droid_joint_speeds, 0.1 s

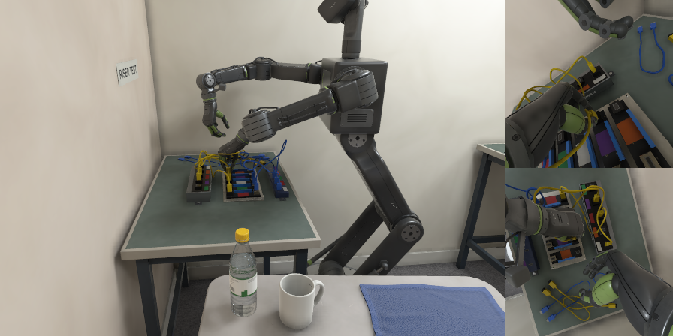R joints 94 27 -101 68 106 -88 -7, 498 -176 186, -54 -38 -75, 45 62 -65, 28, tips 15 25 124, 24 68 126, 6 68 125, -10 40 66, -21 39 60. L joints 71 10 -100 96 -149 80 -74, 474 -55 56, 3 -10 -99, -99 -12 -2, 3, tips 15 -34 125, 16 -59 126, 7 -45 63, -10 -42 56, -22 -41 51. Torso joints 456. Base. Camera 327 1266 553, 3 -94 -35, -100 -3 -1

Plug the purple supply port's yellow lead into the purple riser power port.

[0.00, 0.00, 0.00, 0.00, 0.00, 0.00, 0.00, 0.71, 0.000, 0.000, 0.000, 0.000, 0.000, 0.000, 0.000, 0.000, 0.000, 0.000, 0.000, 0.000, 0.000, 0.000, 0.000, -0.02, 0.01, -0.02, 0.01, -0.03, -0.01, 0.02, 1.00, 0.000, 0.000, 0.000, 0.000, 0.000, 0.000, 0.000, 0.000, 0.000, 0.000, 0.000, 0.000, 0.000, 0.000, 0.000, 0.000, 0.000, 0.000, 0.00]
